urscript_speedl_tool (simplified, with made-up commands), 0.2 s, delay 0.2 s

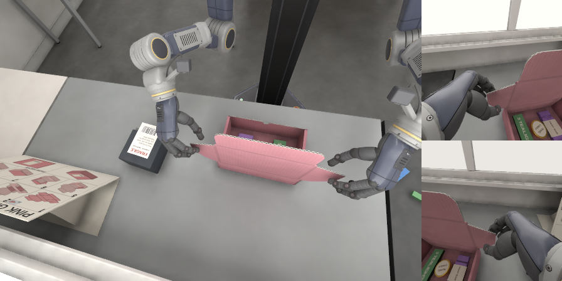R -95 492 195, 53 82 -22, -39 0 -92, 24, tips 15 24 124, 21 60 125, 4 67 125, -13 67 122, -28 90 109. L 229 494 107, -57 82 7, 12 0 99, 30, tips 15 -20 125, 21 -63 126, 5 -68 126, -12 -67 122, -28 -59 109. Base. Camera 682, -11 92 38, 99 11 0

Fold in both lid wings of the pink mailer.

right: speedl(in_tool([0.000, 0.000, 0.000, 0.00, 0.00, 0.00]), a=5)
right: rq_move(228)
right: set_thumb([0.000, 0.012, 0.000])
right: set_index([0.000, -0.019, 0.001])
right: set_middle([0.000, -0.016, 0.000])
right: set_ring([0.000, -0.016, 0.000])
right: set_little([0.000, 0.000, 0.000])
left: speedl(in_tool([0.000, 0.000, 0.000, 0.00, 0.00, 0.00]), a=5)
left: rq_move(225)
left: set_thumb([0.000, -0.021, 0.000])
left: set_index([0.000, 0.019, 0.000])
left: set_middle([0.002, 0.021, 0.000])
left: set_ring([0.000, 0.016, 0.000])
left: set_little([0.000, 0.000, 0.000])
set_base([0.000, 0.000, 0.00])
